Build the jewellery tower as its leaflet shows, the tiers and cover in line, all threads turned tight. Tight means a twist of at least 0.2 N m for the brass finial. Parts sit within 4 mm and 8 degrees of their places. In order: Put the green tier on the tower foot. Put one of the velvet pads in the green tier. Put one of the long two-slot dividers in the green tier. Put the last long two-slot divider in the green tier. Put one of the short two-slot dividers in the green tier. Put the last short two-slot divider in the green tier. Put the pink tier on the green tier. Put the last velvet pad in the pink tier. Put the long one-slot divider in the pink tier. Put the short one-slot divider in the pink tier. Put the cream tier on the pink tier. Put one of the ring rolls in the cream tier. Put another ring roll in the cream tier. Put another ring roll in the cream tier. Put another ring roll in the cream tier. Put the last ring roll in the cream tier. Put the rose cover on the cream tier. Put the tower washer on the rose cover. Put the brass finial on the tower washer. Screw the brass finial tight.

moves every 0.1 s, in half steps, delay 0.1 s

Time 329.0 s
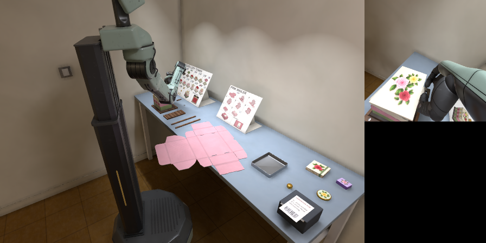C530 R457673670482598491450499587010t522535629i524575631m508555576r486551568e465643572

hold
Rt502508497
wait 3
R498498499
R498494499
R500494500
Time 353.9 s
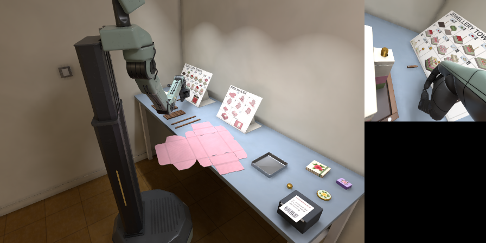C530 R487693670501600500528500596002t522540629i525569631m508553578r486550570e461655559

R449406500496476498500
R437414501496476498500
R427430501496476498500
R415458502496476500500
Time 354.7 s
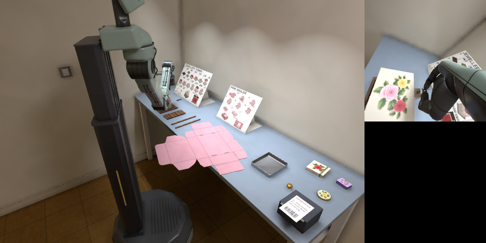C530 R460671671504600498498502600002t522540629i525569631m508553578r486550570e454651565

hold
hold
hold
hold
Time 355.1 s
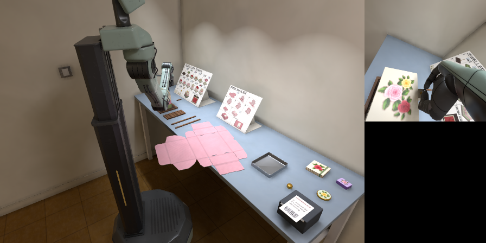C530 R458673670503600497496503600002t522540629i525569631m508553578r486550570e453652565

hold
hold
R500504500
R500510500
R500508500499500497500
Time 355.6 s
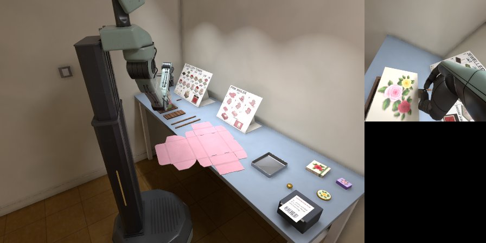C530 R458674671503600497496503600002t522540629i525569631m508553578r486550570e453652564

R500504500
hold
hold
R499502497
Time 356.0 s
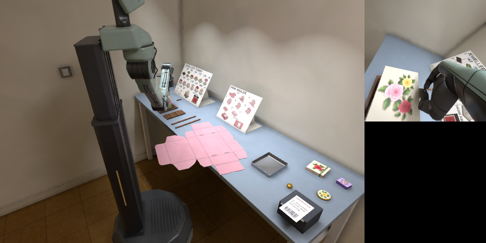C530 R458675671504600497496503600002t522540629i525568631m508553578r486550570e453652564

hold
R500502500
R502504501
hold
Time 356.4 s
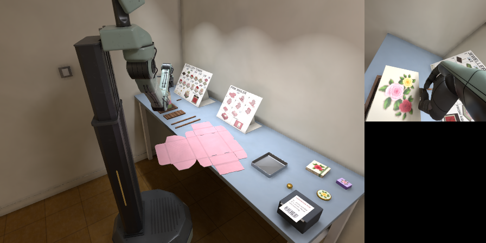C530 R458675670504600497496503600002t522540629i525568631m508553578r486550570e453652564

R500500500
hold
hold
hold
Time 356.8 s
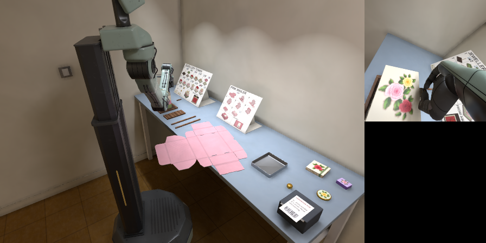C530 R458676670504600497496503600002t522540629i525568631m508553578r486550570e453652564

R500506500
R500512500501500498500t501503499i500497499r500501500
R500510500t500501500i500499500r500501500
Rt500499500i500501500r500499500
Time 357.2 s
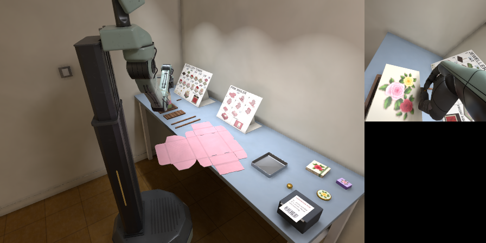C530 R458677670505600497496503600002t522540629i524568631m508553578r486551569e453653564

Rr500499500
Rt500499500i500502500
Rt500498500i500503500m500500502r500500502
Rt500495500i499507500m500499504r500499504
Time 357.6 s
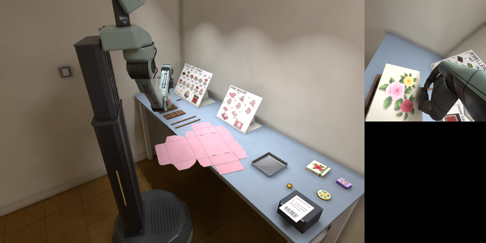C530 R458677671505600497496503600003t522539629i525570631m508553578r487550570e453653563

Ri499507500m500499507r500499506
Rt500498500m500500507r500499506
Rm500500506r500499505
Rm500500504r500500504
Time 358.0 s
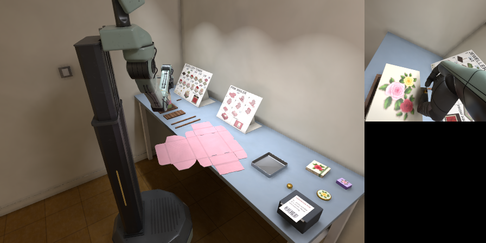C530 R458677671505600497496503600010t522535629i524577631m508553587r487548577e453653563

hold
hold
R500488500m500500501
R500476500
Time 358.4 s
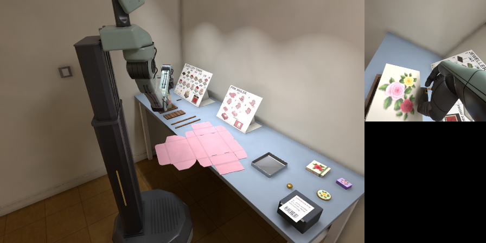C530 R458677670505600497496503600010t522535629i524577631m508552589r487549579e453653563

R500464500
R499458497
R501464498
R500476500
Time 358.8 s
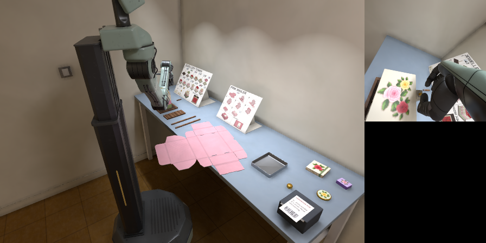C530 R458669670505600498496503600010t522535629i524577631m508552589r487549579e453651566

R500488500
hold
R500500500
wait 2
Rt501497505i499505507m499500505
Rt501484515i500520517m499502524
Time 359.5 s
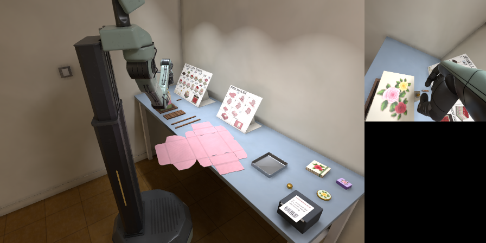C530 R458667670505600497496503600010t522535629i524577631m508552589r487549579e453650567

Rt500468519i501537518m498527549
Rt501459512i504539509m500564552
Rt499468503i506522502m501562533
Rt497483499i506507500m502542511
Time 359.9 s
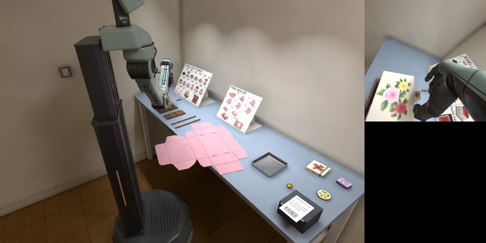C530 R458667670505600497496503600072t523505649i524614650m506578640r487549579e453650567

Rt497493499i504504499m501520500
Rt498498500
Ri501503499
hold
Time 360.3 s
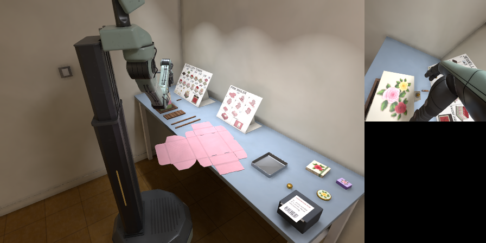C530 R458667670505600497496503600115t520487647i530624649m508624650r487549579e453650567

R502500496500502500500t500502500i500494501m500498500
R510498483500504500500t500505501i500491501m500494500
R523498465500508500500t500508501i500489501m500491500
R540496444500514500500t500509501i500490500m500489500
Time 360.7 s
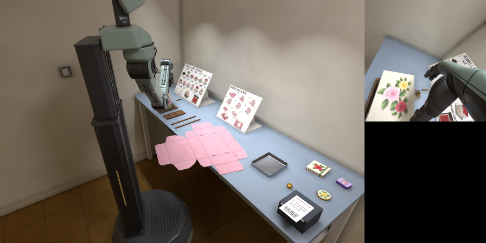C530 R460667668505600497499503600110t520490648i531617650m508622649r487549579e454652564

R550496427500518500500t500510500i500489500m500489500
R556496416500520500500t500510500i500489500m500489500
R558498410499520502500t500511500i500489500m500489500
R560498411497520501500t500511500i500489500m500489500
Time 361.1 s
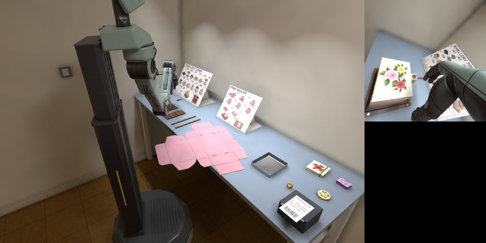C530 R471666651505600498512502599083t520503649i531604650m508608649r487549579e457660552

R562496412497520501500t500511500i500489500m500489500
R560496411498522499500t500510500i500489500m501489500
R561498409498522499500t500510500i500490500m501489500
R561498409497520501500t500510500i500495500m500489500
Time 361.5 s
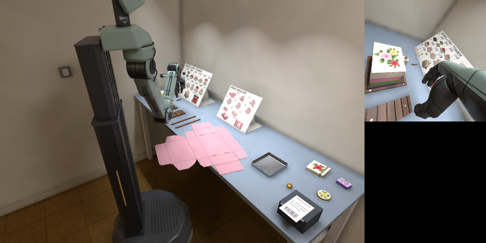C530 R483665634504600498526501597059t520515649i531591650m508595650r487549579e459664544

R560496411497520501500t500510500i500497500m500496500
R560496411498522499500t500503500m500497500
R560496411498522499500t500503500
R560496411498522499500i500498500m500498500
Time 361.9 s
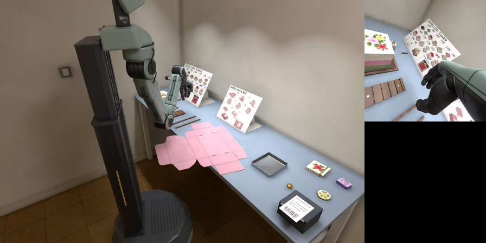C530 R496664614503600498541501591041t520526649i530585650m508587650r487549579e461669532

R563498410497520501500t500506499i500496499m500497499r500500497
R563498410497520501500t500501500i500499500m499500500r500499500
R562498412498522499500i500501500m500500501r500500501
R560498411498522499500m500501501r500500502
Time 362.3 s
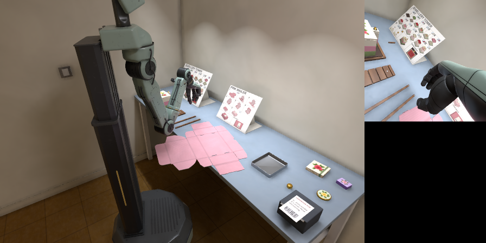C530 R511664592501600497557501582036t520529649i530583650m508584649r487548578e463671521

R561498409498522499500
R561500409498522499500
R562504412498520499500
R563504410498520499500
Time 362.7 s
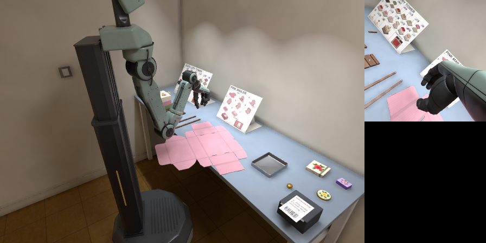C530 R522663575501600498568501573038t520527649i531584650m508585650r487549580e463672516

R561506409498522499500
R560508411498522499500
R560510411498522499500
R563510410498522499500
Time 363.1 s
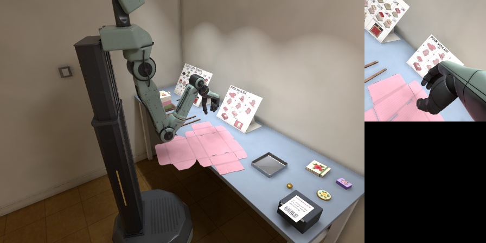C530 R537665553500600498580501560038t520527649i531584650m508585650r487549580e465673508

R562512412498522499500
R562514412498522499500
R560516411498520499500
R561516409499520497500
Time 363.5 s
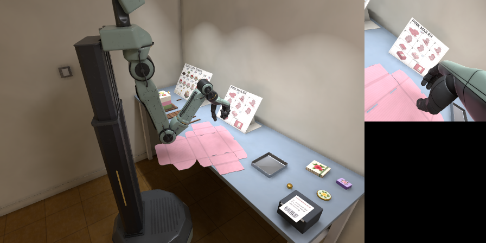C530 R548667536499600498588502548038t520527649i531584650m508585650r487549580e468672505

R562518412499522497500
R562520412498522499500
R562522412498522499500
R562522412499522497500
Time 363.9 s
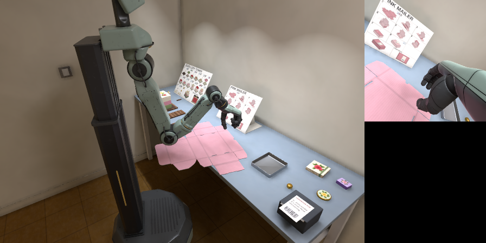C530 R563672514499600498595501532038t520527649i531584650m508585650r487549580e473671500

R560522411499522497500
R560524411498522499500
R560524411498522499500
R560524411499522497500
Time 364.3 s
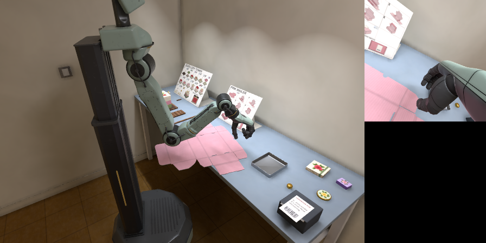C530 R574676497499600499598501518038t520527649i531584650m508585650r487549580e478670496

R562522412499522497500
R561522414499520497500
R560522411499520497500
R560522411499522497500
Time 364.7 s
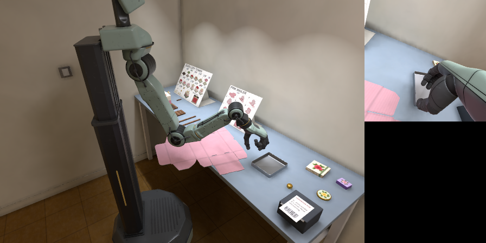C530 R587682478499600499600501502038t520527649i531584650m508585650r487549580e485666490

R560522411499522497500
R559522413499522497500
R560522411499522497500
R562522412499522497500
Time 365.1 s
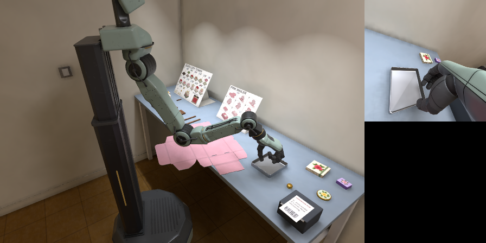C530 R600687458499600500599501486038t520527649i531584650m508585650r487549580e495661483

R561522414498520499500
R557520417498520499500
R551520425497518496500
R533524449497512496500
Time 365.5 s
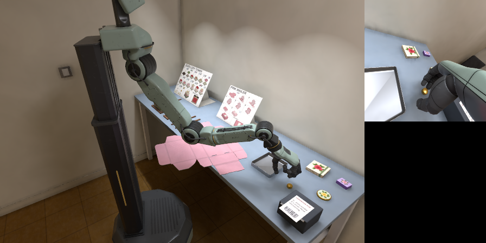C530 R613692439498600501596502470038t520527649i531584650m508585650r487549580e506651475

R516524476497506496500
R507516494
R503506499499502497500
hold
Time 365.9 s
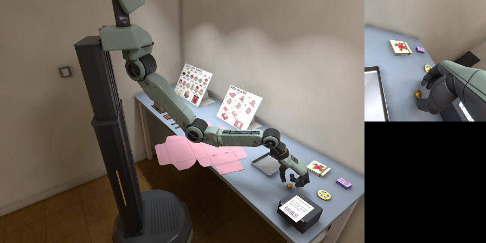C530 R618696432500600500594500465038t520527649i531584650m508585650r487549580e509648472

hold
hold
R504514506
R506530507
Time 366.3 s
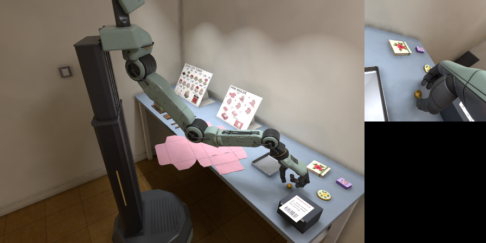C530 R618697432500600500593500464038t520527649i531584650m508585650r487549580e509648472

R504536506
R502530501
R500518500
hold
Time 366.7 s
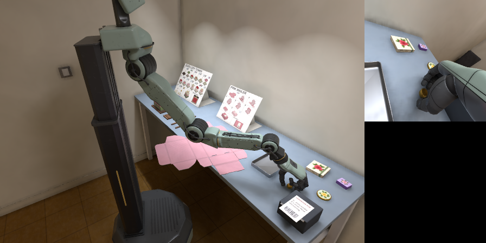C530 R619704433500600500593500464038t520527649i531584650m508585650r487549580e509648473

hold
Rt500502500i500499500m500498500
Rt500506500i500496500m500495500
Rm500495500
Rt500506500i500495500m500495500
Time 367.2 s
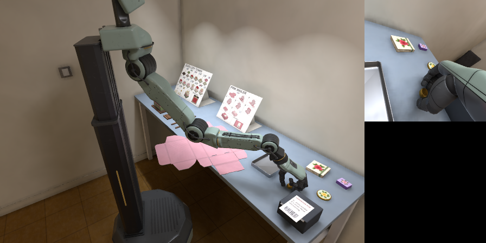C530 R619704433500600500593500464033t520530649i531582650m508582650r487549580e509648473

R500502500t500505500i500495500m500495500
Rt500505500i500495500m500495500
Rt500506500i500495500m500494500
Rt500506500i500495500m500494500
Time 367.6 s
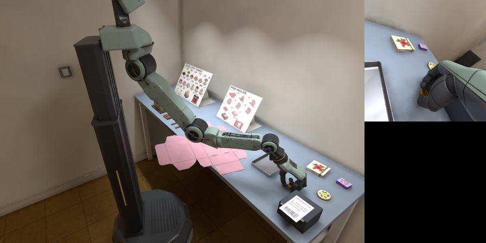C530 R618704433500600500593500464022t520534649i531576650m508575650r487549580e509648473

Rt500507499i500495500m500498499
Rt500504499i500499500m500498499
Rt500510497i500498499m500496498r500500499
Rt501515496i499495498m500493498r500500496
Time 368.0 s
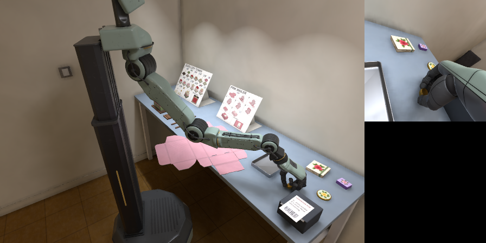C530 R618704433500600500593500464019t520536649i531574650m508573650r487549580e509648473

R500500500t501518495i499493498m499492497
R500490500i499493498r500500496
R500478500i499492497m499491496r500500497
R500470500r500500497
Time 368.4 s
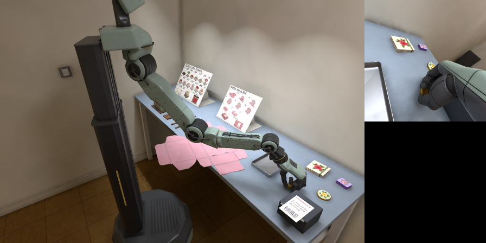C530 R618702433500600500593500464015t520539649i531573650m507573650r487549575e509648473

R500470500r500501497
R500482500
Ri498493498r500501497
hold
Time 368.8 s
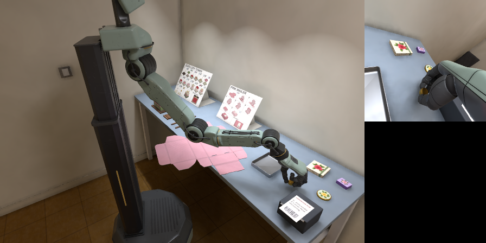C530 R618698433500600500593500464015t520538649i531572649m507573650r487550572e509648473

Rr500501497
hold
hold
R491494514500494500500r500501499
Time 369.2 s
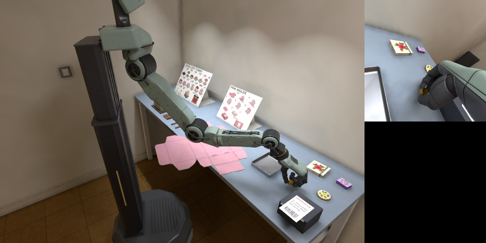C530 R618698433500600500593500464015t520538649i531573650m507573650r486551569e509648473

R478488532500488500500
R464486554500480500500
R450488572500474500500
R444490582500470500500
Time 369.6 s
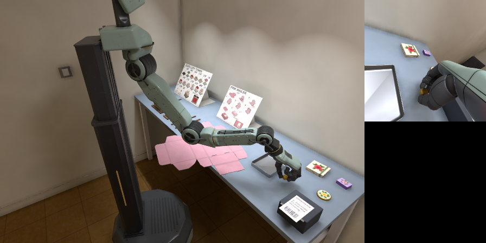C530 R611695444501600500598499478015t520538649i531573650m507573650r486551568e502655478

R441490587501468503500
R442488590501466503500
R440488589502466501500
R440490589502468501500
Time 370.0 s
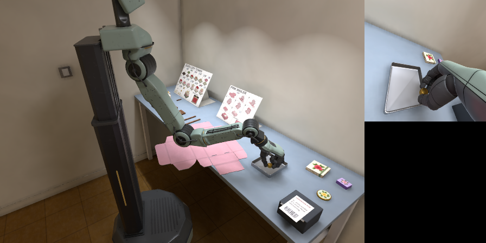C530 R600693461501600499600499499015t520538649i531573650m507573650r486551568e493662483

R440490589501468503500
R440488589503466504500
R440488589504466502500t499515495
R441488587502468501500
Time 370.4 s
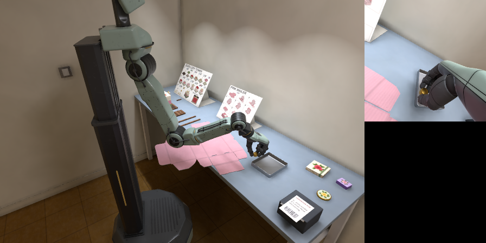C530 R586690481501600500597499524015t520538649i531573650m507573650r486551568e483667489

R441488587501468503500
R440488589501466503500
R440488589504466502500
R440490589504468502500
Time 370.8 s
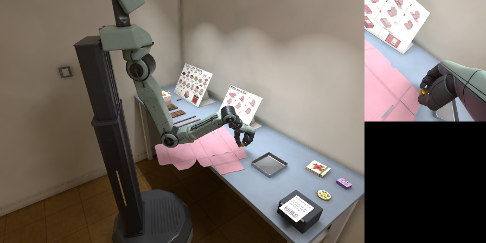C530 R573687500501600499588499547015t520538649i531573650m507573650r486551568e475671494

R440490589502468501500
R440488589502466501500
R440488589501466503500
R440488589501468503500
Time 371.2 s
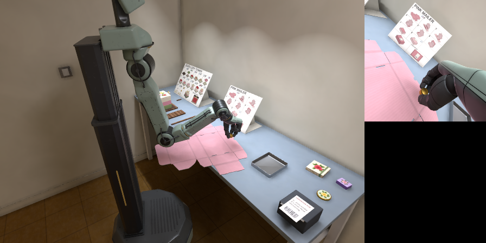C530 R560685519501600500574499567015t520538649i531573650m507573650r486551568e468673499

R440488589502468501500
R440488589502466501500
R440488589504466502500
R440488589503468504500
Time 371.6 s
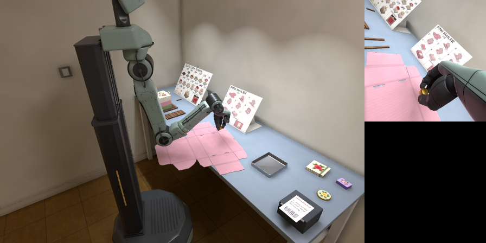C530 R545682541501600500553499585015t520538649i531573650m507573650r486551568e463673503

R442488590502468501500
R442488590502466501500
R440488589502466501500
R440486589502468501500
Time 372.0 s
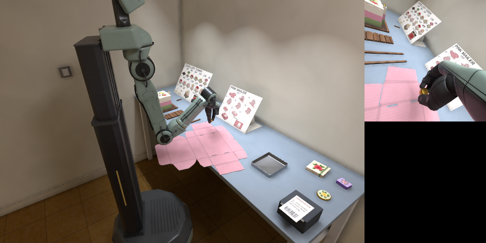C530 R534680558501600500533499594015t520538649i531573650m507573650r486551568e462673505

R440486589504468502500
R442488590504468502500
R442488590501468503500
R440486589501466503500
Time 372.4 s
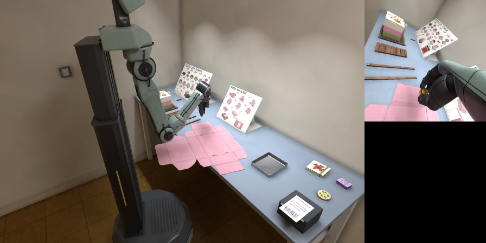C530 R521677578500600501509499600015t520538649i531573650m507573650r486551568e464673510

R440488589504466502500
R442488590504468502500
R440488589502468501500
R440486589502468501500
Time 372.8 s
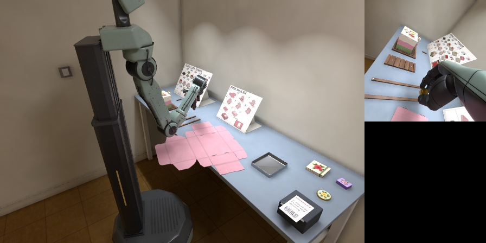C530 R508675597500600501484499599015t520538649i531573650m507573650r486551568e468671520

R439486591504468502500
R439486591504468502500
R442486590502468501500
R442486590502468501500
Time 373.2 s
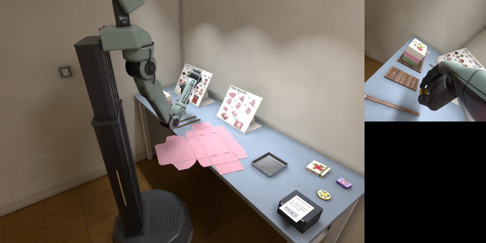C530 R494672616499600501461499592015t520538649i531573650m507573650r486551568e470667532

R439488591504468502500t498515496i498492498m501491497
R439488591504468502500
R440486589502468501500
R440486589502468501500
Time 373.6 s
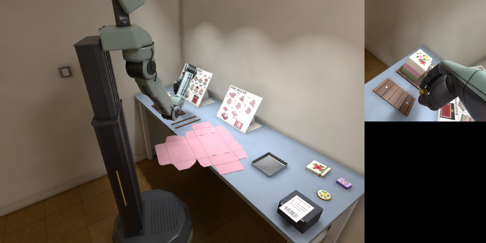C530 R481669636498600501439498579016t519538649i530572650m509573650r486551568e471660548

R439486591502468501500
R439486591502468501500
R440486589504468502500
R445486583504470502500t501516495m499491496
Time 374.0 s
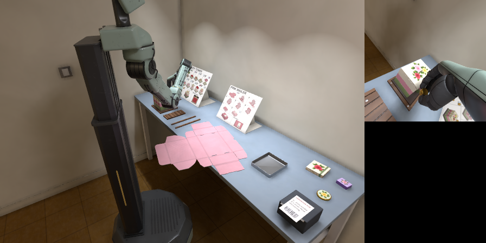C530 R466667658498600500420498560016t518537649i530572650m509573650r486551568e470644569

R449488575504474502500
R464500552502482501500
R483514527503490499500
R495512511
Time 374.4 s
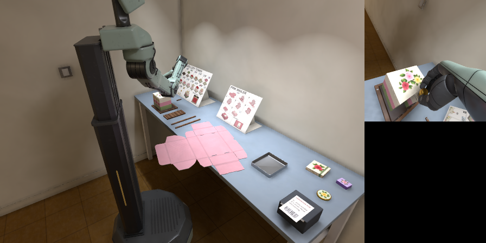C530 R459666669497600500412498548015t519538649i530572650m508573650r486551568e468634579

R499504502
hold
hold
hold
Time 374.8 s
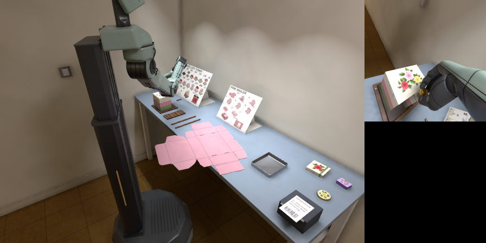C530 R458668670498600501412497547015t519538649i530572650m508573650r486551568e467634579

hold
hold
R498502499502500501500
R498506499504500500500
R499510497
